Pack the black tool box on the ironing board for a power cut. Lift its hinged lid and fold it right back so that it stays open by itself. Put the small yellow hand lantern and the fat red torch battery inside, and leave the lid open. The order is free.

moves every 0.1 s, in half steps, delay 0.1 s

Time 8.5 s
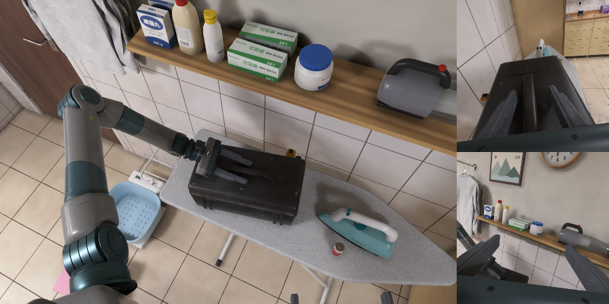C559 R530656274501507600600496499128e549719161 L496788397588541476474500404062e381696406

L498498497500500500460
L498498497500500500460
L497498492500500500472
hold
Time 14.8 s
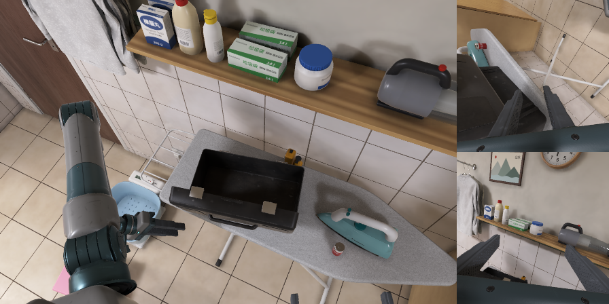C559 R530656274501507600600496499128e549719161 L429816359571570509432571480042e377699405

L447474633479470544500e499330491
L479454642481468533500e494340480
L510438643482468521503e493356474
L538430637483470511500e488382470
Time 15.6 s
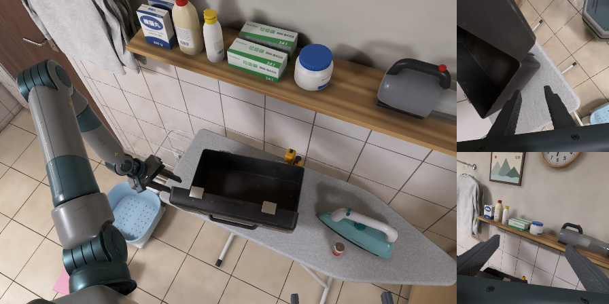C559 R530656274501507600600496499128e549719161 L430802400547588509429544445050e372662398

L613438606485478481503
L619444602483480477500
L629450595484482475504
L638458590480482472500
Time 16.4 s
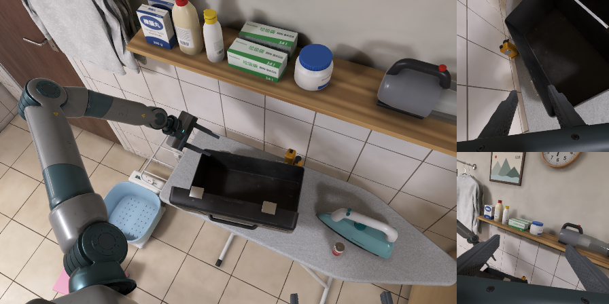C559 R530656274501507600600496499128e549719160 L470789430566575503453544423063e368686401

L660518538470490479504
L659528527469492484500
L658538513466494491503
L656548500461496499500
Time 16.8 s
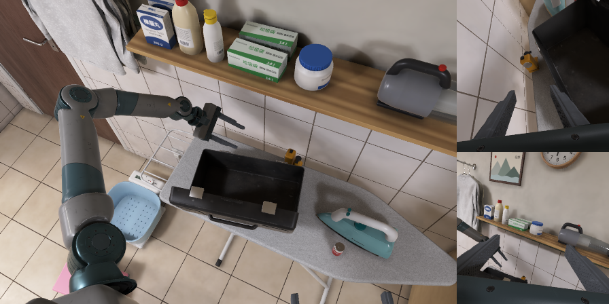C559 R530656274501507600600496499128e549719160 L495792437573568494462534414070e387699407

L648556486459500507500
L640560475459502514500
L621558470463504516500
L597554469472502516500
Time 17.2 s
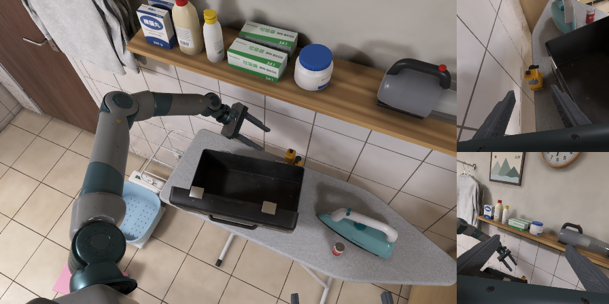C559 R530656274501507600600496499128e549719160 L518801436571567478460513409070e413713409

L564540474481502512500
L533524481
hold
hold
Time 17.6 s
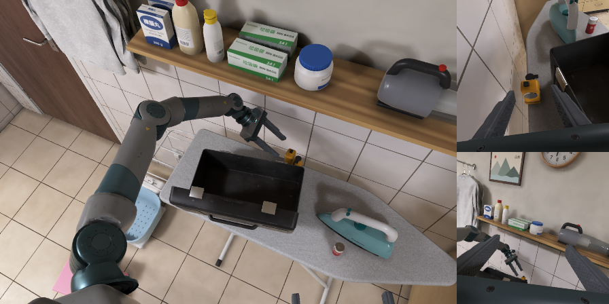C559 R530656274501507600600496499128e549719160 L529808432566568470459500409070e425718407

hold
L501498497
hold
L510512494501498502500
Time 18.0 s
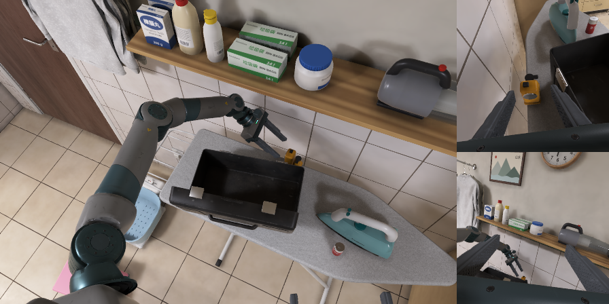C559 R530656274501507600600496499128e549719160 L529808432566569470459500409070e426719406

L526534488501496502500
L545562481502496503500
L559582477502494503500
L560584476
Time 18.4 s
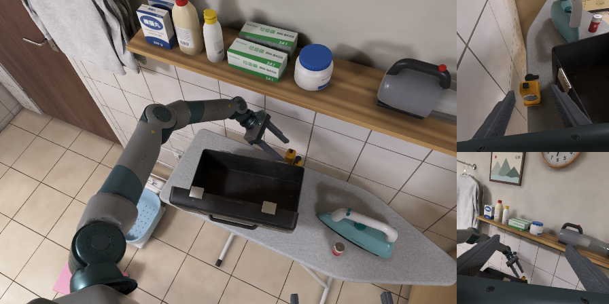C559 R530656274501507600600496499128e549719160 L533814431566569471460500408070e433724404

L550576478502496503500
L537556484
L525540487
L514524489
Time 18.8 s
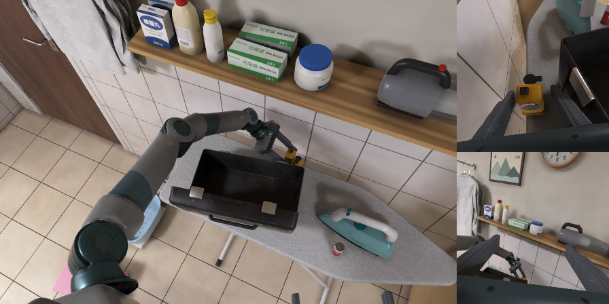C559 R530656274501507600600496499128e549719161 L541826428565571473462500408070e443733398

hold
hold
hold
L499498498500500500460
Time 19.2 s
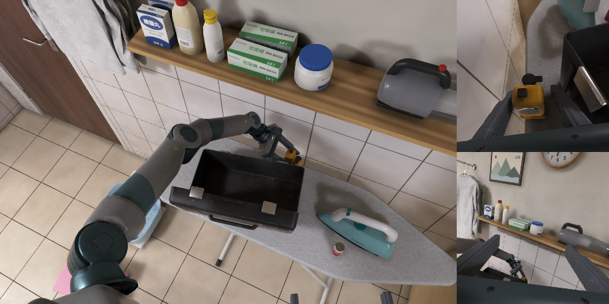C559 R530656274501507600600496499128e549719161 L543829427565571473462500408070e445735396

L498498497500500500460
L498496497500500500460
L498496497500500500490
L498496497500500500490
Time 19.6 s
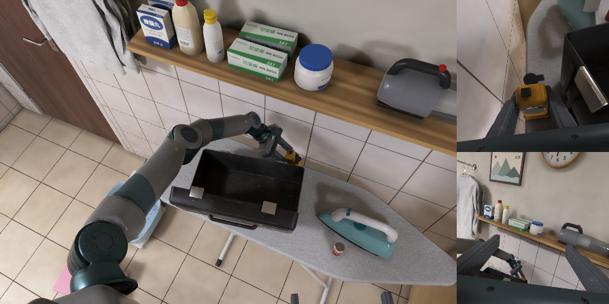C559 R530656274501507600600496499128e549719160 L543829427565571473462500408046e446735396

L498496497500500500490
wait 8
L498476497
L497452499e482460521
L496418505501498497500e464434537
L491390508500498496500
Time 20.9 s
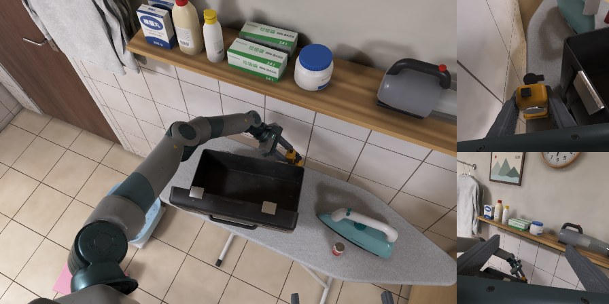C559 R530656274501507600600496499128e549719161 L543824428565571473462500407046e443730399

L486366504498496494500
L480350494498498494500
L470350467498500494500
L459362439496504493500
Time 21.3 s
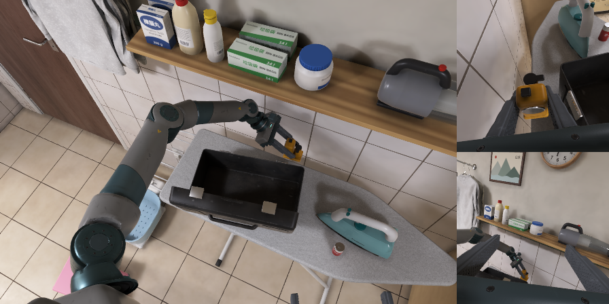C559 R530656274501507600600496499128e549719160 L541803428568569475464501407046e430715407

L448390403494508494500
L440420377492510495500
L439458359492512495500
L438496354493510497500
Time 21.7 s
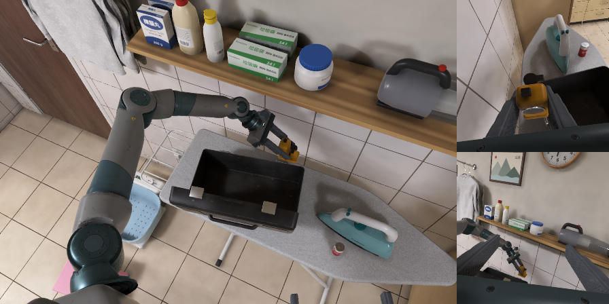C559 R530656274501507600600496499128e549719160 L532789412569566471461500408046e413704410

L445540365496506500500e462496500
L451580382498500504500e494512499
L464614409503494508500
L474636436505490508500
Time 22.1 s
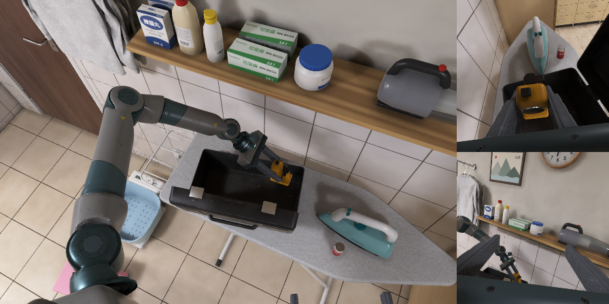C559 R530656274501507600600496499128e549719161 L525798393568566469460498408046e409705410

L483638459507490507500
L488626474506492506500
L493600485505494504500
L493578493
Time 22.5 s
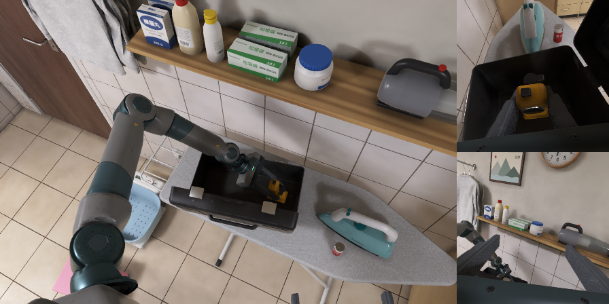C559 R530656274501507600600496499128e549719161 L523819388567570474464500407046e415714408

L497556495
L496540498
L498524497
hold
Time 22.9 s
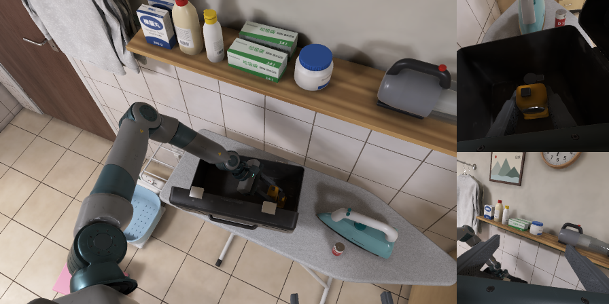C559 R530656274501507600600496499128e549719161 L523827388567570475465500406046e416720407

hold
hold
hold
L499496498501500502526
hold
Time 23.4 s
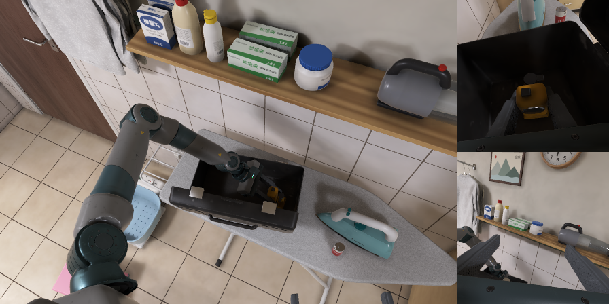C559 R530656274501507600600496499128e549719160 L523827388566570475465500406050e416721407

hold
L498498497500500500500
L496488498
L490472499
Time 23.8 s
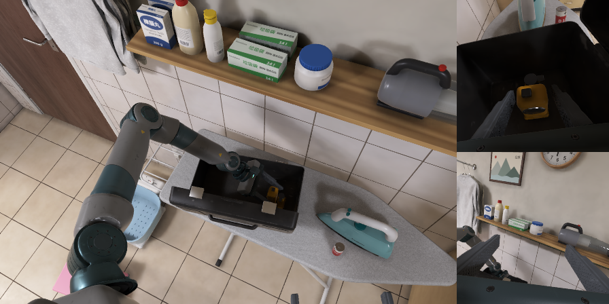C559 R530656274501507600600496499128e549719161 L523827388566571475465500406072e416720407

L485444502
L477418505
L481400507501496497500
L494396506502490492500
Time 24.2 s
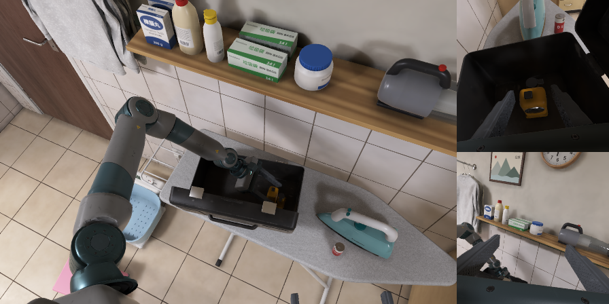C559 R530656274501507600600496499128e549719161 L520817389567571476465500406072e413711409

L512400504503484486500
L537404502505476478500
L563406502507466470500e523468502
L590408504507458462500e531500500
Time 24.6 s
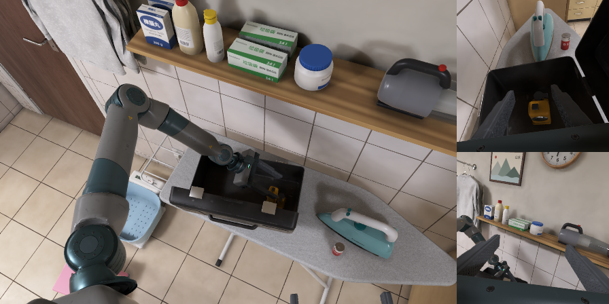C559 R530656274501507600600496499128e549719160 L525802390576564485477505403072e412700410

L607414508505452459500e538530497
L622420517505450459500
L632424525501448461500
L643432527500450467500
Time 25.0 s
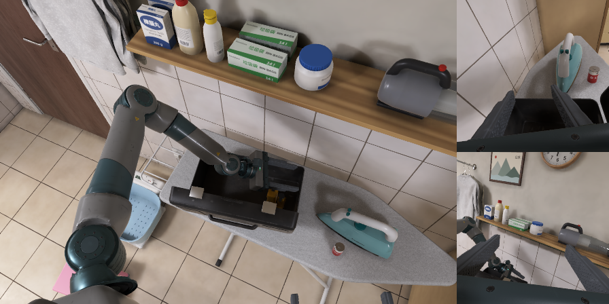C559 R530656274501507600600496499128e549719161 L543790392588546508504510401072e421705410

L650440530496450474500
L648452527494452487500
L641462520493454500500e664488455
L623470507491458513500
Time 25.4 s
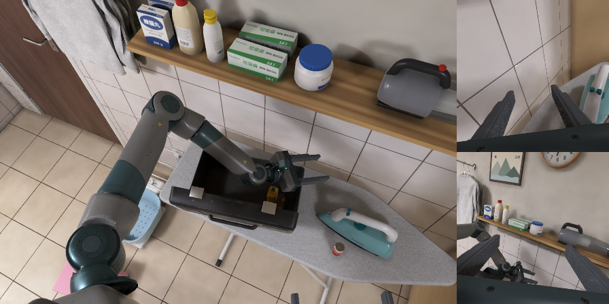C559 R530656274501507600600496499128e549719161 L566782397588538529530505405072e442708405

L603476494491462523500
L580480477489464528500
L562484463490466533500
L548488448489468535500
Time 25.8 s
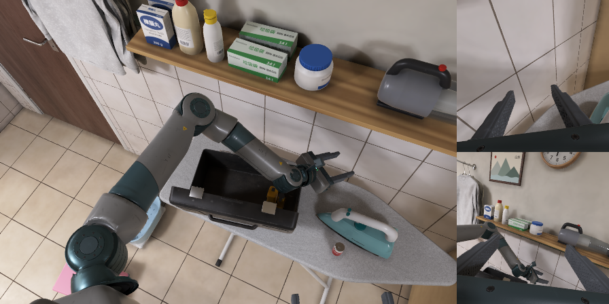C559 R530656274501507600600496499128e549719161 L580779396575551543547505412072e463700397

L537492436489468538497
L526496422487466539500
L515498408486462542500
L502500392485458540500
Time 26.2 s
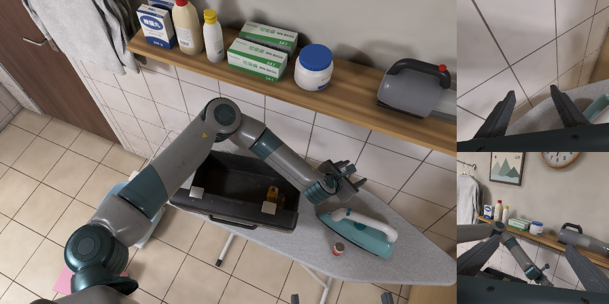C559 R530656274501507600600496499128e549719161 L586779385554567551561511421069e481694385

L490506376485454540500
L477518363485448536500
L464530354488444529497e602524366
L453546352492442517500
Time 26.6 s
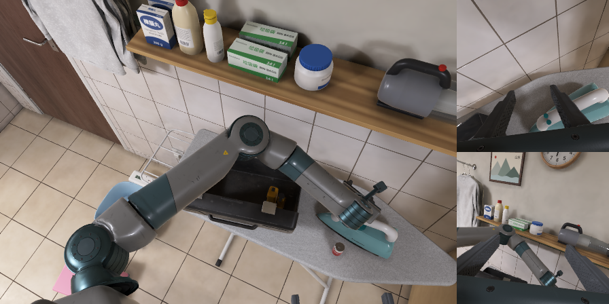C559 R530656274501507600600496499128e549719161 L584781366526579556576519438066e498694367

L449560357498442504500
L445578369504444491500
L445594383509448480500
L448606400513454473500
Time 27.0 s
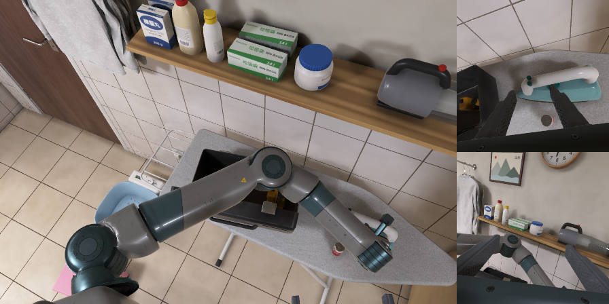C559 R530656273501507600600496499128e549719161 L576792344509579561592518464066e508703350

L453612419515460467500
L461608439514470470500e511594424
L471596462512478474500e504580438
L481568481508488483500
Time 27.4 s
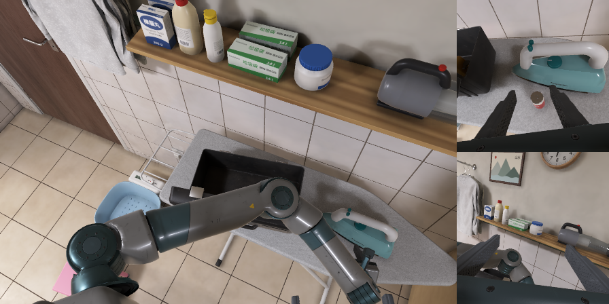C559 R530656273501507600600496499128e549719161 L570809333508573568598505483066e510717338

L488540493505494490500
L494516499501498494500
hold
hold
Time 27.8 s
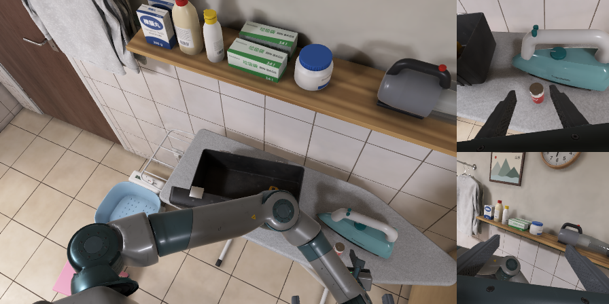C559 R530656274501507600600496499128e549719161 L569814332510571570599500486066e510721335

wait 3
L496498505
L496500505
hold
hold
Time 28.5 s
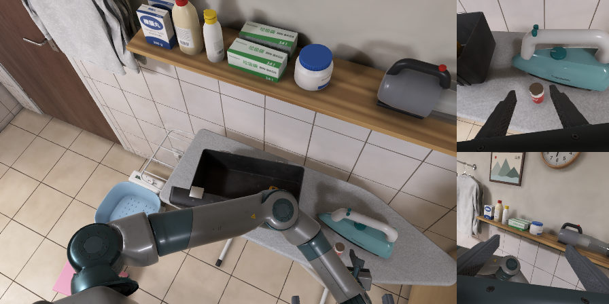C559 R530656273501507600600496499128e549719161 L569815333510571570599500486066e510721336

L497498502
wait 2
L504516514506490498500
L512534526512480500500
L514554536514476500500
L512560542512480500500
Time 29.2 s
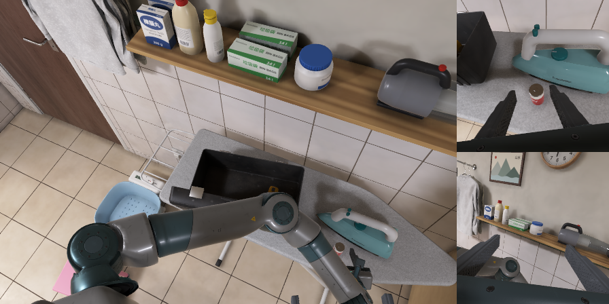C559 R530656274501507600600496499128e549719161 L570818335506569573600500492066e510727329

L506556539509486499500
L499548536
L497538528
L496528524
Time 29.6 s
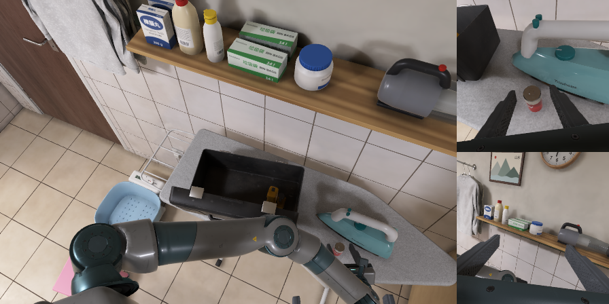C559 R530656273501507600600496499128e549719161 L572827340499565576600501500066e509735322

L497516514
L497508507
hold
L497498502499502498460
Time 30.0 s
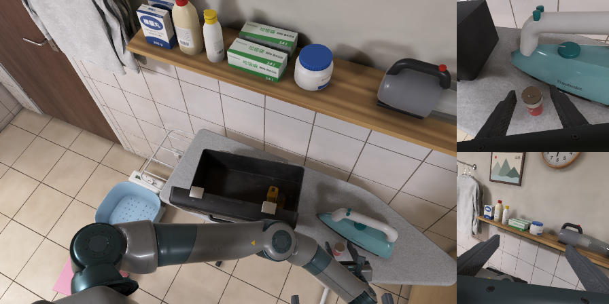C559 R530656274501507600600496499128e549719161 L572830343500565576600501500066e508737321

L497498502499500498460
L497496502499500498460
L497498502500500500490
L496498500500500500490
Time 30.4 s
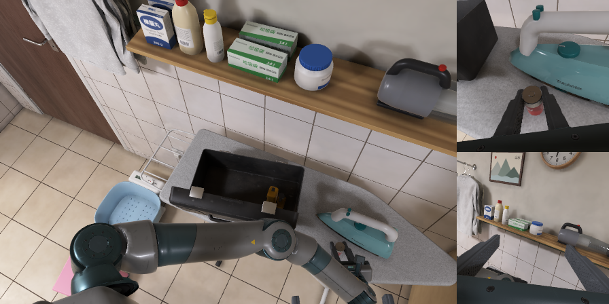C559 R530656274501507600600496499128e549719161 L572830343500565576600500499032e508737322

L496498500500500500490
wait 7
L494498502
hold
hold
hold
L498478497498502501500
